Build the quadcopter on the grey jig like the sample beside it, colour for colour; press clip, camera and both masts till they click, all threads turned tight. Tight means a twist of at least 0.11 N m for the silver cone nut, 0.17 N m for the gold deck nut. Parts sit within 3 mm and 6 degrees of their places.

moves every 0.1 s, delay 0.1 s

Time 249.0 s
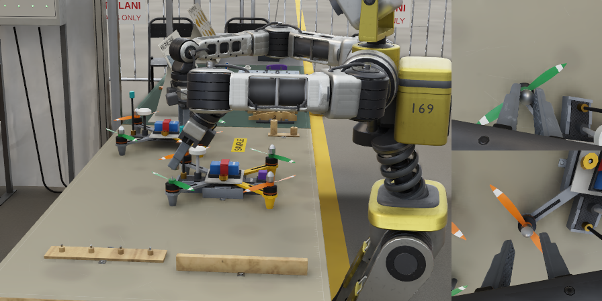C517 R470634717500600500531500405034e532579753 L465640659449586506512500599018e491579585

L498511501
L499509500
L500507500
hold
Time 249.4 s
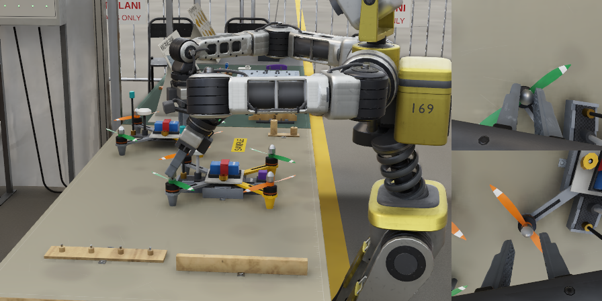C517 R470634717500600500531500405034e532579753 L464644659449586506512500599018e491581586

hold
hold
L500501500500500499516
hold
L500501500
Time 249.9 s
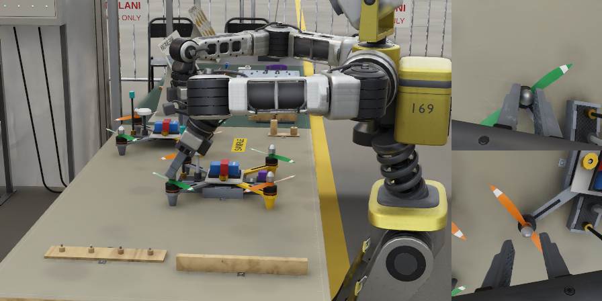C517 R470634717500600500531500405034e532579753 L464644660449586506512500599023e491581586

hold
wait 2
L501487500
L505475500501498499500
L523476498504491494500
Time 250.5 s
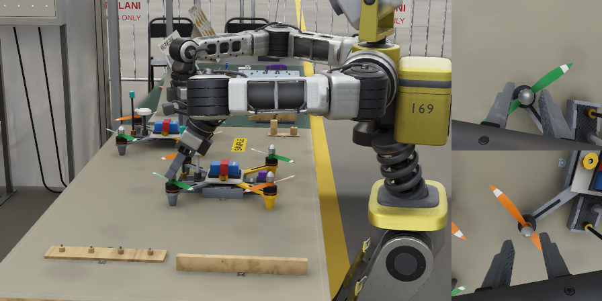C517 R470634717500600500531500405034e532579753 L465641660449586506512500599034e491579585

L543484497507484487500
L558492495508478483500
L565498495507474482500e499503505
Re499497499 L567500495506473481500
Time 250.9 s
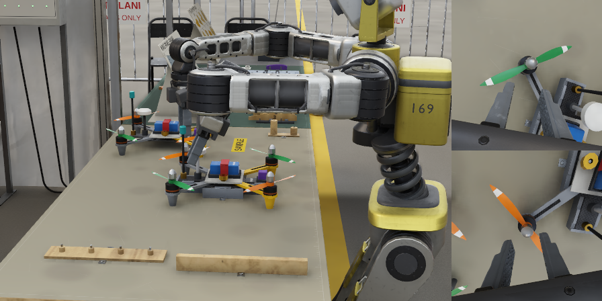C517 R470634717500600500531500405034e532579753 L484635658465593504485490598034e491579585

L567500495504473481500
L563500495503474482500
L557500496501476484500
L546499497500480487500
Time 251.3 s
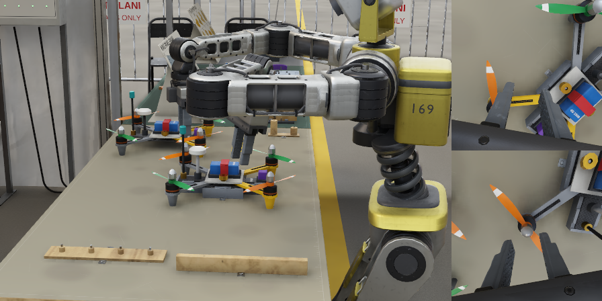C517 R470634717500600500531500405034e532578753 L511634656489599502447492584034e490582589

L535500497499485490500
L519500498
L506500500500498498500
hold
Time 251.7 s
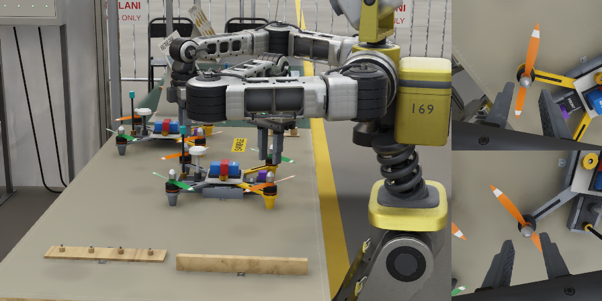C517 R470634717500600500531500405034e532578753 L523634655500600500433500574034e490584592

L500500500
R500500500500501500500 L500501500500501500500
R500502500500507500500 L500503500500507500500
R500506500500514500500 L500506500500514500500
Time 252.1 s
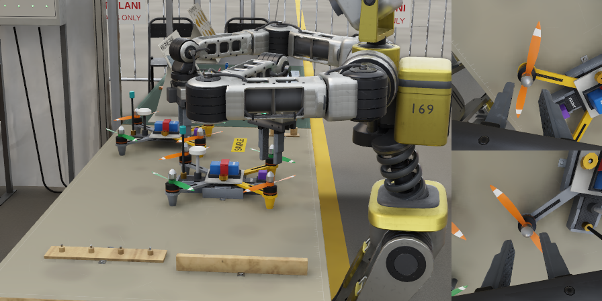C517 R470634717500600500530500405034e532578753 L523634656500600500433500574034e490584592

R500512500500518500500 L500511500500517500500
R500516500500517500500 L500516500500516500500
R500517500500510500500 L500517500500510500500
R500515500500504500500 L500516500
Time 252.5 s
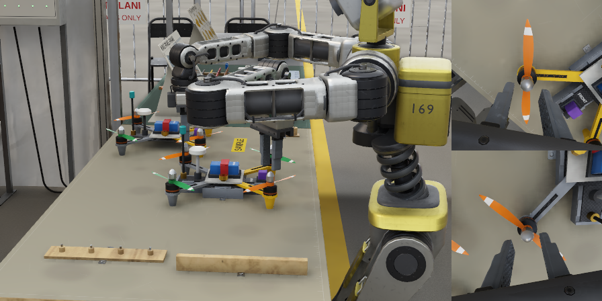C517 R470640717500600500506500400034e532581753 L523640656500600500452500588034e490588591

R500513500 L500513500
R500510500500500500466 L500510500500500500466
R500505500
R500502500
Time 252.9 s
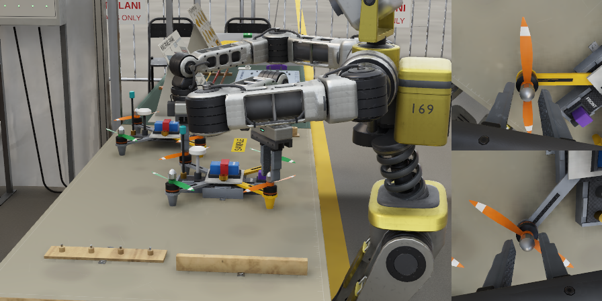C517 R470644717500600500504500400018e532582753 L523645656500600500453500589019e490590591

L500501500
R500502500500502500500 L500501500500503500500
R500502500500516500500 L500501500500517500500
R500502500500533500500 L500501500500533500500
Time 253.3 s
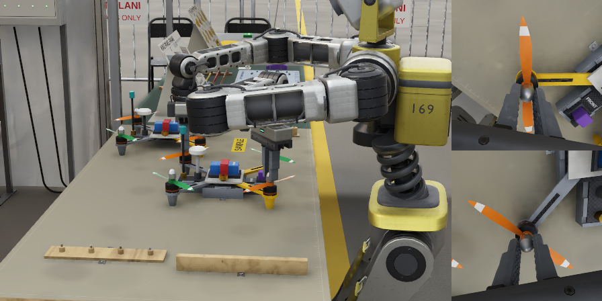C517 R470644717500600500503500400018e532583753 L523645656500600500455500589018e490590591

R500502500500547500500 L500501500500547500500
R500502500500556500500 L500501500500557500500
R500502500500560500500 L500501500500561500500e500493502
R500502500500561500500 L500501500500561500500
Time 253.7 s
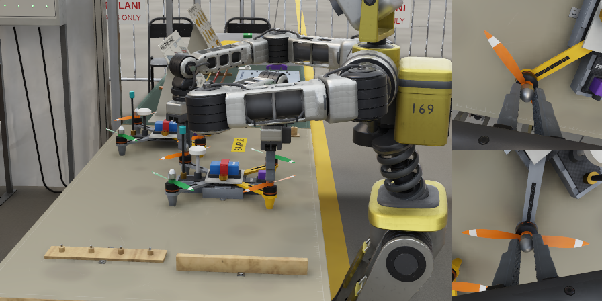C517 R470644717500600501444500417018e532583753 L523645656500600500516500599018e490589591

R500502500500561500500 L500501500500561500500
R500502500500561500500 L500501500500561500500
R500502500500561500500e500498501 L500501500500561500500
R499502500500561500500 L500501501500561500500
